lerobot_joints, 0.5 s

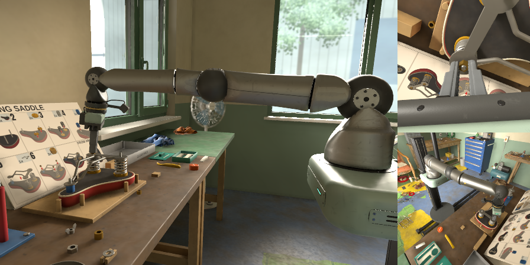R joints 12 85 78 24 -79 83 -17, 805 -1 129, 12 0 -99, -49 87 -6, 13. Torso joints 545. Base. Camera 270 707 313, 24 -96 -15, -97 -25 3
{"j1.pos": 11.6, "j2.pos": 84.8, "j3.pos": 78.3, "j4.pos": 24.3, "j5.pos": -78.8, "j6.pos": 83.4, "j7.pos": -17.1, "grip.pos": 12, "t1.pos": 545.1, "forward.pos": 0.0, "left.pos": 0.0, "turn_left.pos": 0.0}

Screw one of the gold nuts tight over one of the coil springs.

{"j1.pos": 11.1, "j2.pos": 84.4, "j3.pos": 75.5, "j4.pos": 23.4, "j5.pos": -75.9, "j6.pos": 83.0, "j7.pos": 45.4, "grip.pos": 10, "t1.pos": 546.5, "forward.pos": 0.0, "left.pos": 0.2, "turn_left.pos": 0.0}
